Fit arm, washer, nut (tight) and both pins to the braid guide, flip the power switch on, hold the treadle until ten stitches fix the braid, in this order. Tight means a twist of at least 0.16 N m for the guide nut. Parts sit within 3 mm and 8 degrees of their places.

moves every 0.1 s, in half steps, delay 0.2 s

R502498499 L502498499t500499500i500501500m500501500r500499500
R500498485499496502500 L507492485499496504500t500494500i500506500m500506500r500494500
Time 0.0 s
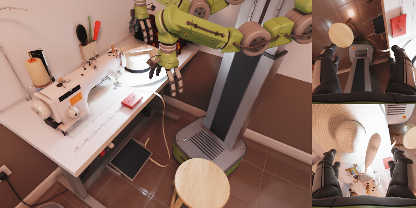C543 R486614505500600500560500420126t518426647i518574647m482574647r482426647e558579499 L516623411500600500440500580126t518574647i518426647m482426647r482574647e591576416

R495498461498488506500e502504494 L512482466498490508500t500488500i500512500m500512500r500488500
R489498434499480510500e505502491 L518470441496486513500t500488500i500512500m500512500r500488500
R485498414498474512500e503500490 L524462422495480517500t500491500i500511500m500511500r500489500
R482498400498470514500e499506489 L528458410494476521500t500494500i500511500m500511500r500489500
R482498396498468514500 L526456408494476521500t500495500i500511500m500511500r500489500
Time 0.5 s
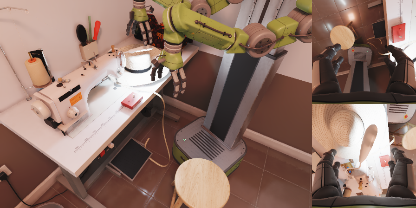C543 R484614495495600499569503427126t518426647i518574647m482574647r482426647e559579498 L518619402493600497434497575107t518562647i518438647m482438647r482562647e595577415

R485498397497468516500 L527454406494476521500t500495500i500511500m500511500r500489500
R494496398495468515500 L524454407492476520500t500494500i500511500m500511500r500489500
R506498397496466513500 L525458411492476519500t500492500i500511500m500511500r500489500
R517498398495466511500 L525460418495478517500t500492500i500511500m500511500r500489500
R528498402495466509500 L520468435495482515500t500491500i500512500m500512500r500488500
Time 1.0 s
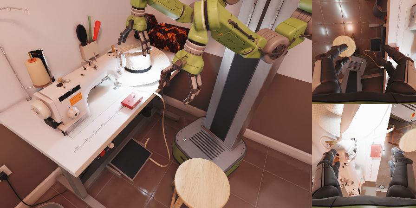C543 R480614467484599495586511450126t518426647i518574647m482574647r482426647e557583494 L524607376475596488420486558083t518553647i518454647m482454647r482546647e604579410

R540498404496468507500 L513478458495488509500t500491500i500512500m500512500r500488500
R550498406494468505500 L507488477502480507500t500491500i500512500m500512500r500488500
R554500412495468503500 L504494493512460510500t500490500i500506500m500506500r500494500
R559500416495468503500 L502498501519438512500t500488500i500505500m500505500r500495500
R566500420494468505500 L501500502527422515500t500488500
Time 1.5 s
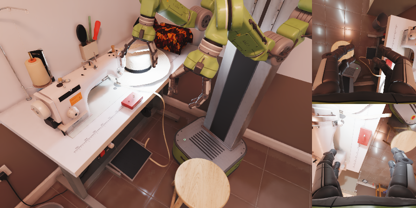C543 R489614440480597486596517478126t518426647i518574647m482574647r482426647e558585490 L527601363467593482412477541052t518539647i518471647m482471647r482529647e607580407

R574498429494468505500 L501500502530412518500t500494498i500511497m500511497r500489497
R584498438495468503500 L502498501532408518500t500498500i500501500m500501500r500499500
R591498448495468503500 L501500502532408518500t500499500i500499500m500499500r500501500
R597500457496466501500 L502498501532408518500
R598500465496468501500 L501498502532410518500
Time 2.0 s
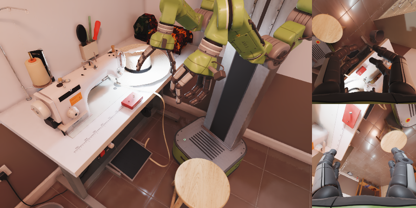C543 R509614420482596477598520507126t518426647i518574647m482574647r482426647e562588489 L527601363467593481415462462034t518528646i518478646m482478646r482522646e605584406

R599500470496468501500 L501498502532408518500t500499500
R596500473496470501500 L501500502532408518500
R591500476496472499500 L502500501534410519500
R575498481496478499500 L502498501534408519500
R552500489496484499500 L502498501533408516500
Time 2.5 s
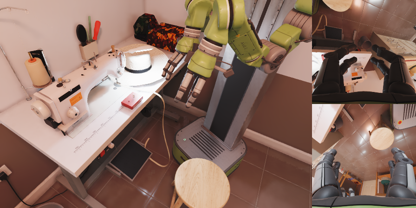C543 R535614410488594470591523534126t518426647i518574647m482574647r482426647e567589494 L527601363467593481483475405036t518526647i518474647m482474646r482526646e603587405

R529500494498490499500 L501500502529416515500
L499500502525428514500
L501500502518450510500
L502498501509478505500
hold
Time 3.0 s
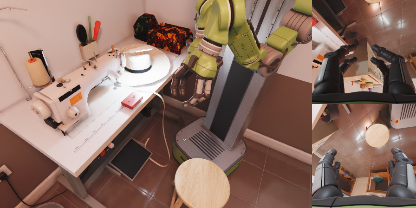C543 R545614408491594467587523543126t518426647i518574647m482574647r482426647e568590495 L527601363468593482556503417035t518526647i518474647m482474647r482526646e601590404

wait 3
L501498502
R501498502
L503498503
hold
hold
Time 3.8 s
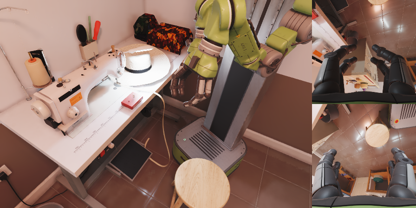C543 R545614408491594467587523543126t518426647i518574647m482574647r482426647e568590495 L527601363468593482560505420035t518526647i518474647m482474647r482526646e601590404

hold
B500499495
B501498483
B501496467
B501494452
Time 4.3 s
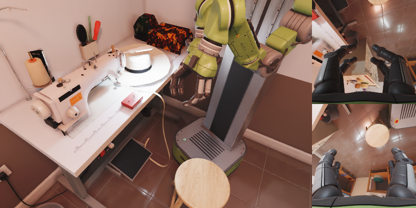C543 R544614409491594467588523542126t518426647i518574647m482574647r482426647e568590495 L526601364467593483559506419035t518526647i518474646m482474646r482526646e600590404

B501491440
B502490433
B502491432
B502492434
B502492441
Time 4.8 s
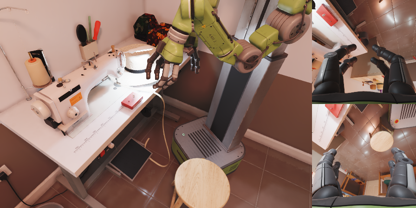C543 R530614427484594470594523523126t518426647i518574647m482574647r482426647e571590506 L503601387465593490541505409035t518526647i518474647m482474647r482526646e586590410

B501493452
B500496467
B500498484
hold
B500500499
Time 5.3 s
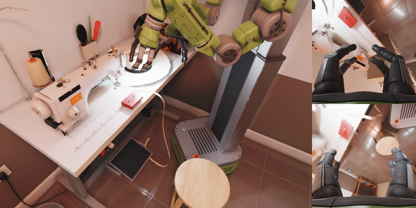C543 R521614446479594473597523506126t518426647i518574647m482574647r482426647e576590517 L488601411463593496524505403035t518526647i518474647m482474647r482526646e572590420

B500500497
B501499495
B501499493
B500499491
B500499490
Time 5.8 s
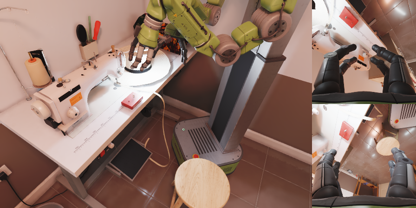C543 R521614447479594473597523505126t518426647i518574647m482574647r482426647e576590517 L487601412463593497523506403035t518526647i518474647m482474646r482526646e570590421

B500498489
B501498487
B501498486
B500498485
B500498485
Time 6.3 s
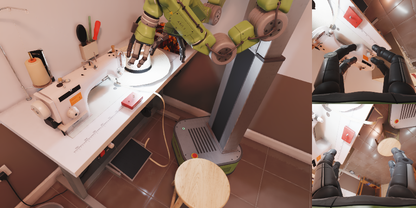C543 R519614451478594474597523501126t518426647i518574647m482574647r482426647e578590519 L484600419463593498519505402035t518526647i518474647m482474647r482526646e568590423

R504498501 B501498484
B501498483
B500498482
B500498482
B501497483
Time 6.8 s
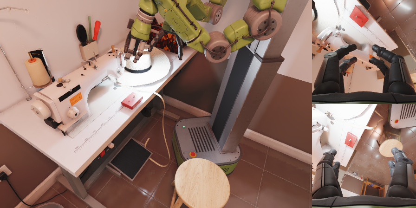C543 R517614458476594475597523495126t518426647i518574647m482574647r482426647e580590522 L480601427463593500513505401035t518526647i518474647m482474647r482526646e564590426

B501497483
B500498483
B500498483
B501498484
B501498484
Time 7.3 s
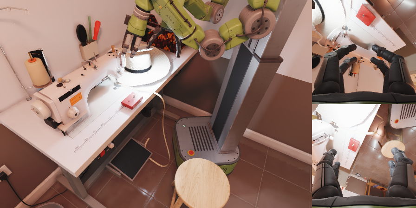C543 R516614465475594477597523488126t518426647i518574647m482574647r482426647e582590525 L477601437463593503506505400035t518526647i518474647m482474647r482526646e561590431

B500498485
B500498487
B501498488
B501499489
B500499491
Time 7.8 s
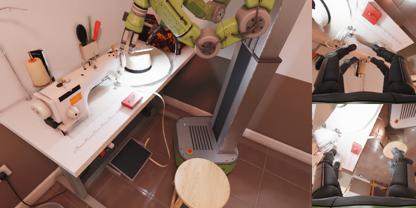C543 R515614471473594478596523483126t518426647i518574647m482574647r482426647e585590528 L474601446463593505501505400035t518526647i518474647m482474647r482526646e558590435

B500499492
B500499494
B500499495
hold
hold
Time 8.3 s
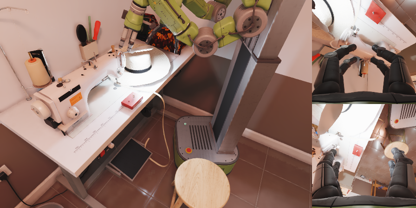C543 R514614475473594479595523480126t518426647i518574647m482574647r482426647e586590529 L473601450463593506498505400035t518526647i518474647m482474647r482526646e556590437

B500500499
hold
B500500499
B500500498
B500500497
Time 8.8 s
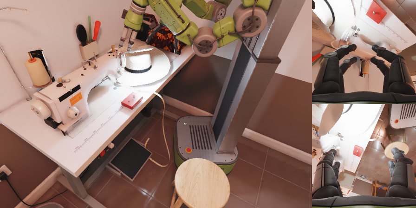C543 R514614476473594479595523479126t518426647i518574647m482574647r482426647e586590529 L473601451464593506497505400035t518526647i518474647m482474647r482526646e556590437

B500500497
B500499496
B501499496
B501499495
B500500495
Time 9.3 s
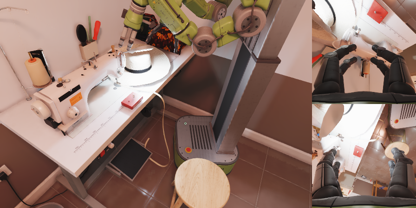C543 R514614477472594480595523478126t518426647i518574647m482574647r482426647e587590530 L473601453464593507496505400035t518526647i518474647m482474647r482526646e555590438

B500500494
B500499494
B500499493
B500499493
B500499492
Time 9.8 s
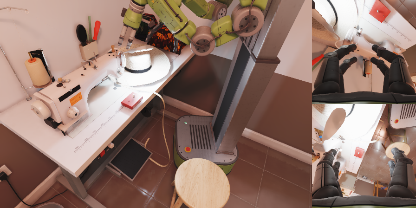C543 R514614479472594480594523476126t518426647i518574647m482574647r482426647e588590531 L472601456464593507494506400035t518526647i518474647m482474647r482526646e554590440

B500499492
B501499492
B501499492
B500499492
B500499491
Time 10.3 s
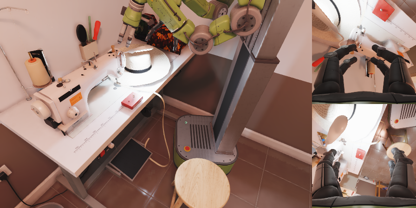C543 R514614482471594481594523474126t518426647i518574647m482574647r482426647e589590532 L471600461464593508491505401035t518526647i518474647m482474647r482526646e553590442

B500499491
B500498491
B500498491
B501499491
B501499491
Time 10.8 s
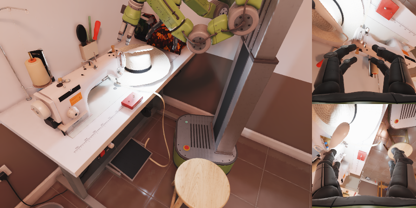C543 R514614486471594482593523470126t518426647i518574647m482574647r482426647e591590533 L471601466464593510488505401035t518526647i518474647m482474647r482526646e551590444

B500499491
B500499492
B500499492
B500499492
B500499491
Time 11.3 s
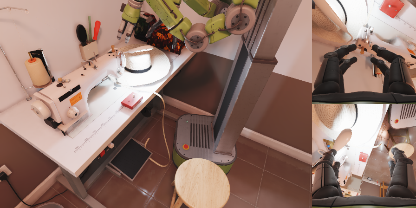C543 R514614490470594483592523467126t518426647i518574647m482574647r482426647e592590534 L470601471465593511484505401035t518526647i518474647m482474646r482526646e550590447

B501499492
B501499492
B500499493
B500499493
B500499494
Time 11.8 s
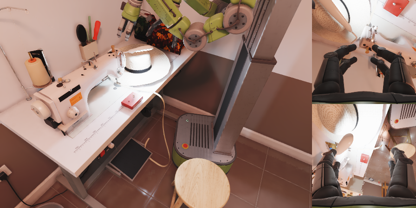C543 R514614493470594484591523465126t518426647i518574647m482574647r482426647e594590535 L469601476465593512481505402035t518526647i518474647m482474647r482526646e549590449

B500499494
B500499494
B500499495
B500500496
B500500496
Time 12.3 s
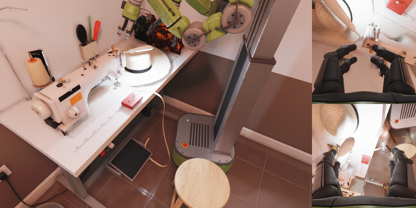C543 R514614496469594485590523462126t518426647i518574647m482574647r482426647e595590536 L469600480465593513479505402035t518526647i518474647m482474647r482526646e548590451

B500500496
hold
B500499498
hold
B501500499
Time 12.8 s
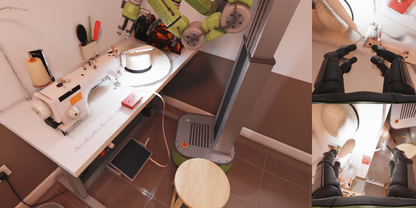C543 R515614497469594485589523461126t518426647i518574647m482574647r482426647e596590536 L469601481465593513478505403035t518526647i518474647m482474647r482526646e548590452

hold
B500500498
B500499496
B500499492
B500499490
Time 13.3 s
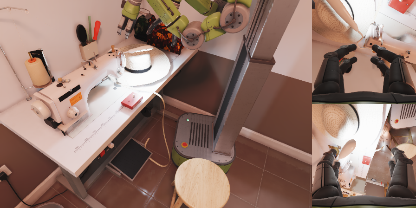C543 R514614498469594485589523461126t518426647i518574647m482574647r482426647e596590536 L469601482466593513477505403035t518526647i518474647m482474647r482526646e547590452

B500498487
B501498485
B501498484
B500498484
B500498484
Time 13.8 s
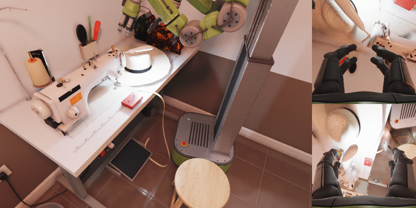C543 R515614503468594487587523457126t518426647i518574647m482574647r482426647e598590538 L469600490466593515473505404035t518526647i518474647m482474647r482526646e546590456

B501498485
B501498487
B500498489
B500499491
B500499494
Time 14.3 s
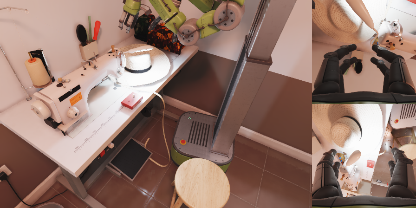C543 R516614509468594489585523452126t518426647i518574647m482574647r482426647e601590539 L470601498467593517468505406035t518526647i518474647m482474647r482526646e544590460

hold
B501501494
B504503483
B507504469
B509505456
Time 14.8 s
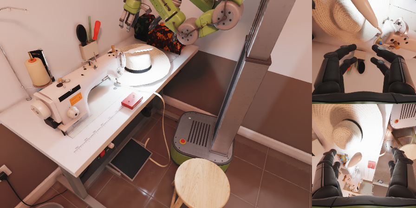C543 R517614512467594489583523450126t518426647i518574647m482574647r482426647e602590540 L470600502467593518465505406035t518526647i518474647m482474647r482526646e544590462

B511506445
B513507437
B515507431
B516508427
B516508425
